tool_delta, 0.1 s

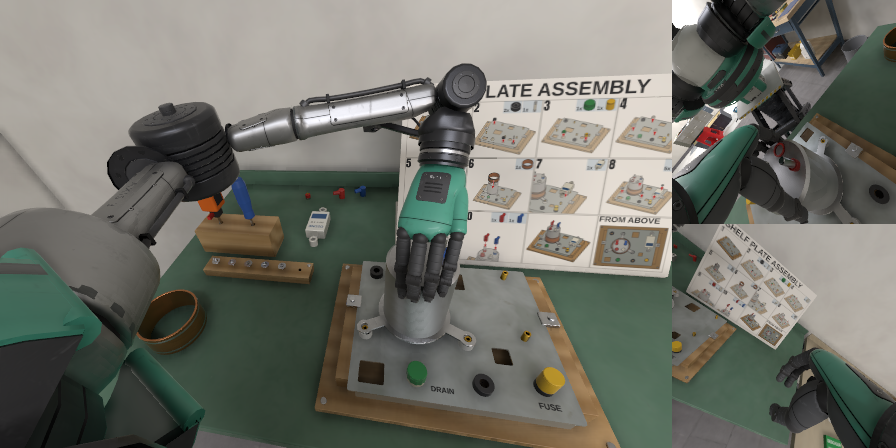R 482 159 29, 0 100 0, 25 0 97, 31, tips 15 24 124, 24 70 126, 6 70 125, -10 40 66, -22 39 59. L 90 310 276, 6 100 -3, 43 0 90, 93, tips 14 8 124, 20 -100 126, 4 -101 125, -13 -98 122, -28 -97 106. Base. Head 34 33. Camera 490, -5 64 77, 100 8 0

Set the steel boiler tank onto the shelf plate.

R501500499500500500500t500500500i500501500m500500500r500500500l500500500 L500498501500500499485t500449499i499526502m501518500r502509501 B500500500
